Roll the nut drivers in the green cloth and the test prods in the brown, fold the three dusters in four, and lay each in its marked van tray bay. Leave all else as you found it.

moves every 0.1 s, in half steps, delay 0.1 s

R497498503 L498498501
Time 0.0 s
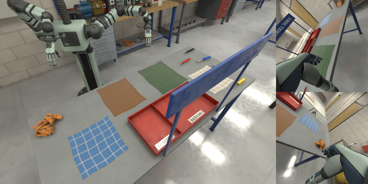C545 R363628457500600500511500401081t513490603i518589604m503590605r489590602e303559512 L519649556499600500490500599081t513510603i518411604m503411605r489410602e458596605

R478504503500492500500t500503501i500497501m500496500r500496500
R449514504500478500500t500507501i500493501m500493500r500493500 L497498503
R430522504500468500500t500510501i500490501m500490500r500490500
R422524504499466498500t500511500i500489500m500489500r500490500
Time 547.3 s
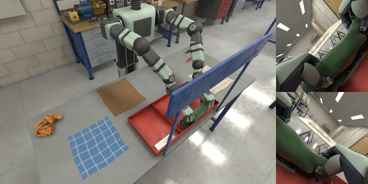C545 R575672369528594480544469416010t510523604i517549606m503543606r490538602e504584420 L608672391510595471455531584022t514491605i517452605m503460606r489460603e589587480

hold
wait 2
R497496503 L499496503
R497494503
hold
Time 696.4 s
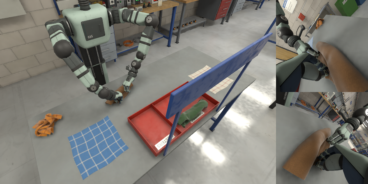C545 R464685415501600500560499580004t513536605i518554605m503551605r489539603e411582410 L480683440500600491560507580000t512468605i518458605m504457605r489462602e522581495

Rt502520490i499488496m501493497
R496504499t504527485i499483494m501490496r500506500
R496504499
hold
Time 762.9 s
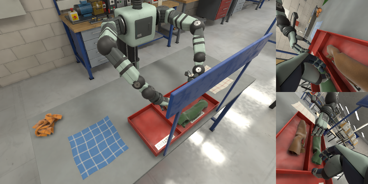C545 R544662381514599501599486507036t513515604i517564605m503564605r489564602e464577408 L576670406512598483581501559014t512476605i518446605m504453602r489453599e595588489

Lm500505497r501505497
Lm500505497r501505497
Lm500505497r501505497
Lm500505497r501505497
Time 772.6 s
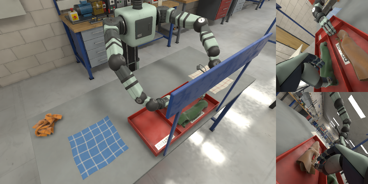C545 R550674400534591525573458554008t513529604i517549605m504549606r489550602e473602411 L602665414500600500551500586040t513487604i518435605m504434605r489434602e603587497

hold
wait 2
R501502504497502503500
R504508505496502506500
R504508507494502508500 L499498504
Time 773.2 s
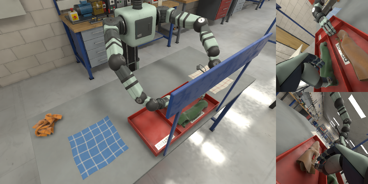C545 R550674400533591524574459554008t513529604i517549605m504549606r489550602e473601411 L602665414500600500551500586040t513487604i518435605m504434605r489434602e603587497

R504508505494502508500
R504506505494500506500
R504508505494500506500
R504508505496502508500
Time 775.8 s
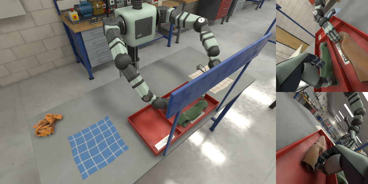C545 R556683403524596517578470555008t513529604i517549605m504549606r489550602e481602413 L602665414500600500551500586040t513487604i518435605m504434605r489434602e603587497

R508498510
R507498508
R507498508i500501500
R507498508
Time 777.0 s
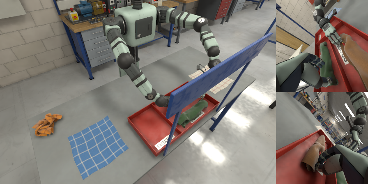C545 R561683407524596516578471555008t513529605i517550605m504549606r489550602e484602414 L602665414500600500551500586040t513487604i518435605m504434605r489434602e603587497

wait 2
R497500503
hold
R496500501
Rt500500499
hold
Rt500499499
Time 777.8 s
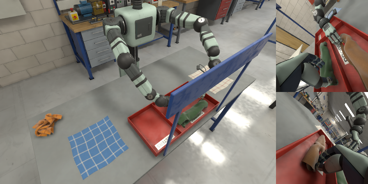C545 R561683407524596516578471555007t513530605i517550605m504549606r489550602e484602414 L602665414500600500551500586040t513487604i518435605m504434605r489434602e603587497

R501498504499500503500t500496500i500502500m500502499r500503500
R504498507494500508500t500493500i500504500m500504499r500504500
R507500508492500513500t500493501m500504500
R507500508490502514500t500494500
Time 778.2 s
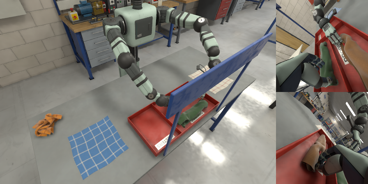C545 R561683407521597515579474556010t512528604i517551605m504551605r489552602e485600414 L602665414500600500551500586040t513487604i518435605m504434605r489434602e603587497

R504500507493502511500 L499498503
Rt500496500
R499500503499500503500
Rt501504500i500498500m500498500r500496500
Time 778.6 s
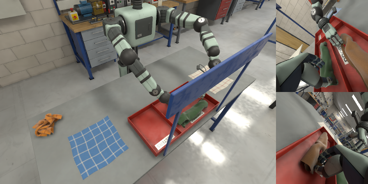C545 R562683408514599510581483556017t512523604i517553605m504553605r489554602e488596415 L602665414500600500551500586040t513487604i518435605m504434605r489434602e603587497

Rt501510499i500495499m500497499r500494500
Rt501513497i500494498m500496498
Rt501509498m500497499
R501498502498500501500t500503499i500499500m500500499r500501500
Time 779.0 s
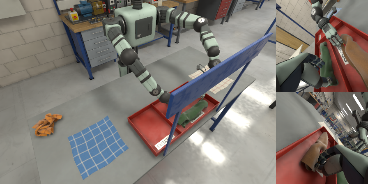C545 R562684408513599510581484556004t513533602i517548604m504550604r489548602e489596415 L602665414500600500551500586040t513487604i518435605m504434605r489434602e603587497

R501498504497500503500t499493502i500505501m500505501r500506500
R502498506497500503500t499487503i500510502m500508502r500508500
R504498507497502503500t499487502i500510501m500508501r500508500
Ri500508501r500506500
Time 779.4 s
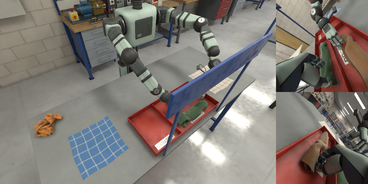C545 R563684408511599508582486556011t513529603i517552604m504554605r489553602e489595415 L602665414500600500551500586040t513487604i518435605m504434605r489434602e603587497

Rt500494501i500505501
Rt500495500i500504500
hold
hold
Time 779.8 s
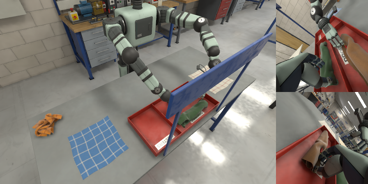C545 R563684408511599507582487556026t512521604i517560605m504558605r489559602e490595415 L602665414500600500551500586040t513487604i518435605m504434605r489434602e603587497

Ri500501500
Rt500496501i501503500
R501498504499498503500i500502500m500502500r500502500
R502498506i500502500m500504500r500504500
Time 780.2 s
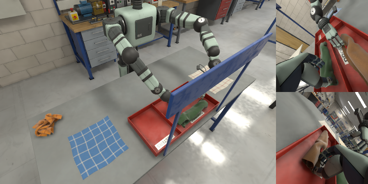C545 R563684408510599507582488556028t512519604i518562605m504559605r489559602e490595415 L602665414500600500551500586040t513487604i518435605m504434605r489434602e603587497

R504500505499500503500t500497500m500505500r500505500
R502500506497500503500t500497500i500502500
hold
hold
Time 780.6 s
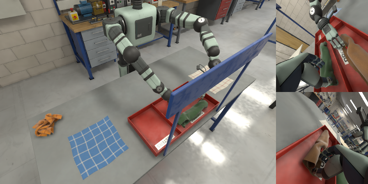C545 R564684409508600505582491556035t512516604i518563605m503564605r489564602e492594416 L602665414500600500551500586040t513487604i518435605m504434605r489434602e603587497

Rt501498500
hold
R501498504t501494500i500505500m500503500r500504500
R504498505t501491500i500509500m500506500r500506500
R506498504498502501500t500491500i500510500
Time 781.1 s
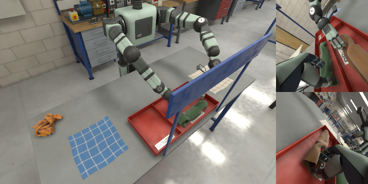C545 R564684409508600505582491557040t513513604i518565605m503565605r489566602e492594416 L602665414500600500551500586040t513487604i518435605m504434605r489434602e603587497

R504498505499502503500t500492500
R502498506i500504500
hold
Rt500501500i500500501r500499500
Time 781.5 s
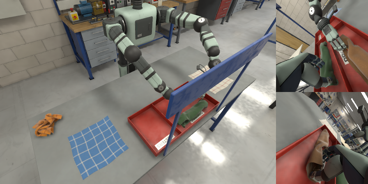C545 R566684410506600505582492556054t513505604i518573605m503570605r489570602e493593417 L602665414500600500551500586040t513487604i518435605m504434605r489434602e603587497

R498498501t500509500i500495500m500498500r500496500
Rt500515499i500492500m500497500
Rt500515499i500492499m500496500
Ri500494500m500495500r500496500
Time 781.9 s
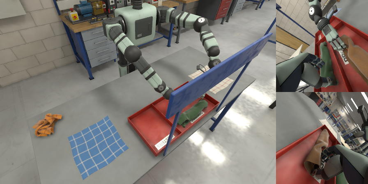C545 R566684410507600505582492556040t513515604i518567605m503568605r489566602e493593417 L602665414500600500551500586040t513487604i518435605m504434605r489434602e603587497

Rt500504500i500496500m500496500r500495500
R499498504t500497500i500501500m500499500r500499500
R502498506498500501500t500489501i500507500m500507500r500507500
R504498507t500484501i500512500m500511500r500512500
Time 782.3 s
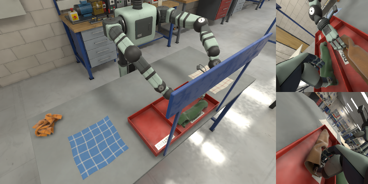C545 R566684410506600504583492556036t513517604i518566605m503565605r489565602e494593417 L602665414500600500551500586040t513487604i518435605m504434605r489434602e603587497

R504498507498498501500t500486500m500510500r500511500
Ri500507500m500506500
Rt500496500i500504500
Ri500503500
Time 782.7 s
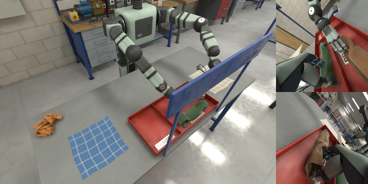C545 R567684411506600504582493557059t513504604i518575605m503575605r489575602e495593418 L602665414500600500551500586040t513487604i518435605m504434605r489434602e603587497

hold
hold
R495496497
R491494492
R488494489
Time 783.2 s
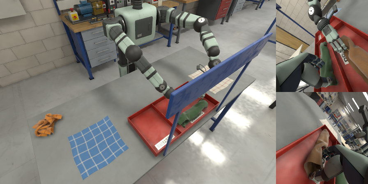C545 R566683410506600504582493557060t513503605i518577605m503575605r489575602e494593417 L602665414500600500551500586040t513487604i518435605m504434605r489434602e603587497

R489492491i500499500
R492484494
R493478498
R494474500
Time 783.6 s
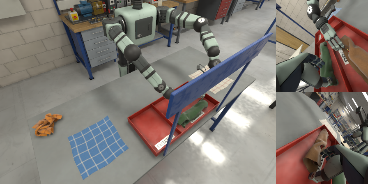C545 R565680408506600504582493557060t513503605i518576605m503575605r489575602e493590416 L602665414500600500551500586040t513487604i518435605m504434605r489434602e603587497

R496472499
R496472499
R496472499
R496472499
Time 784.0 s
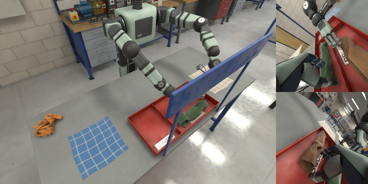C545 R564675407506600504582493557060t513503605i518576605m503575605r489575602e492587415 L602665414500600500551500586040t513487604i518435605m504434605r489434602e603587497

R496472499
R496474499
R496476499
R496484501e493498498
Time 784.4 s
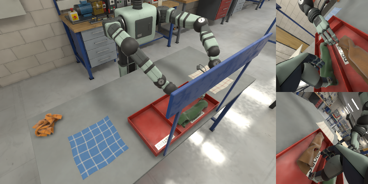C545 R564669407506600503582493557060t513503605i518576605m503575605r489575602e490581415 L602665414500600500551500586040t513487604i518435605m504434605r489434602e603587497

hold
hold
hold
R496494487501516497500
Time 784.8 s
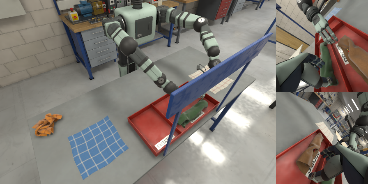C545 R564669407506600504582493557060t513503605i518576605m503575605r489575602e489581414 L602665414500600500551500586040t513487604i518435605m504434605r489434602e603587497

R491490473502530493500
R488490470501534491500
R488490468501534491500
R490490468501534491500
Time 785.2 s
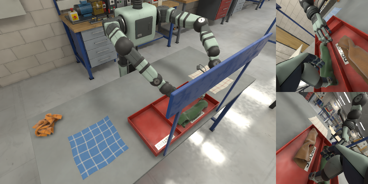C545 R562667401511599503592488538060t513503605i518576605m503575605r489575602e484580412 L602665414500600500551500586040t513487604i518435605m504434605r489434602e603587497

R490490470501534491500
R491492471501536491500
R491490471501534491500
R490490470501534491500
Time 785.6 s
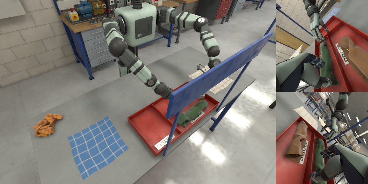C545 R561666394518598501597482513060t513503605i518576605m503575605r489575602e477580410 L602665414500600500551500586040t513487604i518435605m504434605r489434602e603587497

R490490468501534491500
R490492470501534491500
R493492471501534491500
R496496474497532490500e484518497
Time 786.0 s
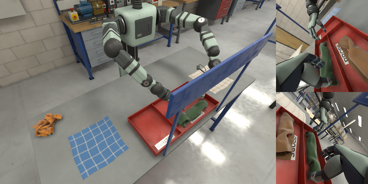C545 R559664385525597496595475484060t513503605i518576605m503575605r489575602e470580408 L602665414500600500551500586040t513487604i518435605m504434605r489434602e603587497

R499500477492530490500
R499504477492530490500
R501504479492528488500
R501504479492528488500
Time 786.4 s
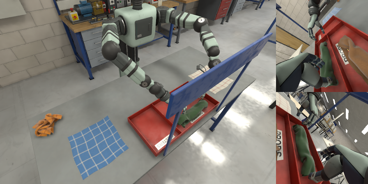C545 R559664380530595487589467467060t513503605i518576605m503575605r489575602e468583408 L602665414500600500551500586040t513487604i518435605m504434605r489434602e603587497

R501502479492530490500
R503502478492530490500
R503504478490528489500
R503504478490528489500
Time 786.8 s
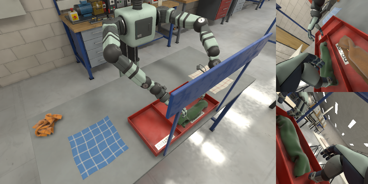C545 R560665374533591474576458451060t513503605i518576605m503575605r489575602e469587408 L602665414500600500551500586040t513487604i518435605m504434605r489434602e603587497

R501504479492530488500
R501504477492530488500
R503504478492528488500
R503502478492528490500
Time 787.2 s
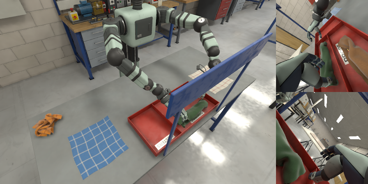C545 R561666368534585460557448437060t513503605i518576605m503575605r489575602e474594409 L602665414500600500551500586040t513487604i518435605m504434605r489434602e603587497

R502502480492528490500
R500500487494518494500
R499500498
hold
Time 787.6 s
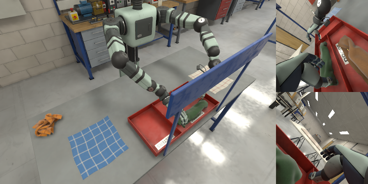C545 R562667364532582453546443432060t513503605i518576605m503575605r489575602e477598411 L602665414500600500551500586040t513487604i518435605m504434605r489434602e603587497

hold
R496498520507498502500t500498500i500502500m500502500r500503500 L498498513501486502500t500502500i500498500m500499500r500499500
R495496537513496506500t500496500i500504500m500504500r500505500e480496496 L499498523501474502500t500505500i500495500m500495500r500495500
R496490546515494508500 L499498528501468502500t500508500i500492500m500492500r500492500e524506536
R496492547515494508500i500502500 L499498528501468504500t500510500i500491500m500490500r500491500
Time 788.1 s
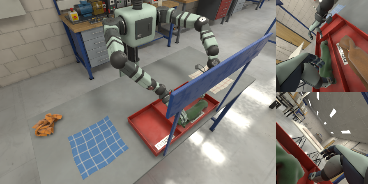C545 R561666369530586458549449430065t513501605i518579605m503578605r489579602e473596410 L602665417499600500540500592045t513490604i518432605m504431605r489431602e607587503

R496494546515494506500 L499498528499468504500i500493500
R495494542515494506500 L498498526499468504500
R495494542515494508500 L498498526501468504500m500499500
R495494544515496508500 L498498526501468504500
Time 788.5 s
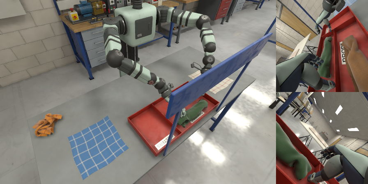C545 R560665379528591469555459427068t513499605i518580605m503579605r489580602e470594409 L602665422496600500516501599062t512498604i518424605m504423605r489424602e612587511

R495494544517496507500 L498498526501468504500
R495496544515494508500 L498500526501468504500
R499502542515496508500 L491504524501468504500
R503506541515496508500 L481508521501468502500
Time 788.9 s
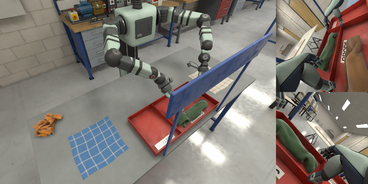C545 R559665389523595481559471425068t513499605i518580605m503579605r489580602e470593409 L601665428493600499491500600063t512498604i518423605m504423605r489424602e614588516

R503510541513496508500 L478510518501468502500
R503508541511498509500 L479510519501466504500e497516497
R503508541513498508500 L479510519501466504500e496514493
R502508539513496508500 L479510519503466501500e496510487
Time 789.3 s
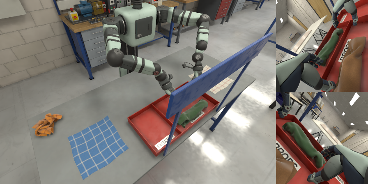C545 R560667397518598490562481424068t513499605i518580605m503579605r489580602e472594409 L597667431491600498470499595063t512498604i518423605m504423605r489424602e614589516

R502510539513496508500 L476512518503466501500e492516482
R500510540513498508500 L476512518501466502500e489514478
R501510542513498508500 L478510518501468502500e488512477
R502508537511498509500 L481510519501470504500
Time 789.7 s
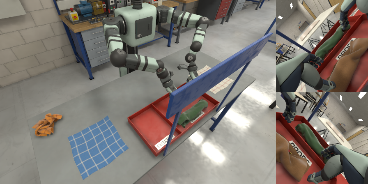C545 R561669406512599501565493424068t513499605i518580605m503579605r489580602e476595410 L593670435491599496446498584063t512498604i518423605m504423605r489424602e613592513

R502504525508498506500 L487506513501480502500
hold
L496498501
hold
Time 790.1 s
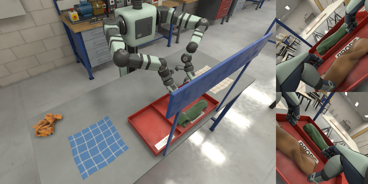C545 R561671411508599507566500425068t513499605i518580605m503579605r489580602e479596411 L591671437490599495434497575063t512498604i518423605m504423605r489424602e611594510

hold
R499504503 L499504503
R499508503 L499508503
R501510502 L501510502
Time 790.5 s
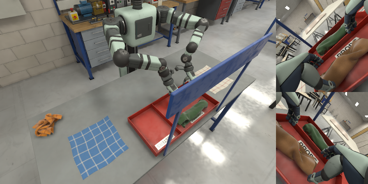C545 R561671411508599507566500425068t513499605i518580605m503579605r489580602e479596411 L591671437490599495434497575063t512498604i518423605m504423605r489424602e611594510

R501510502 L501510502
R499510504 L499510504
R499508504 L499510504
R501508502501500502500e503514503 L499510503499500498500
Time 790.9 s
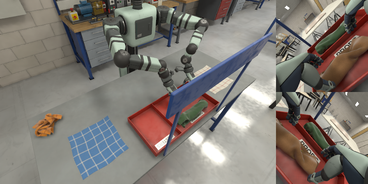C545 R561674411508599507566500425068t513499605i518580605m503579605r489580602e480597412 L591674437490599495434497575063t512498604i518423605m504423605r489424602e611595511

R501510502e503514503 L501510502
R501510502 L499510503
R499510503 L499510503
R499510503 L499510503
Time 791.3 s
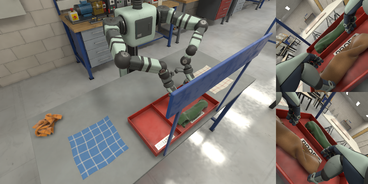C545 R562676412507600507566501425068t513499605i518580605m503579605r489580602e480599412 L591677437491599495434497575063t512498604i518423605m504423605r489424602e611596511

R499510503 L499508503
R499510503 L499510503
R499510503 L499510503
R499510503 L498510501
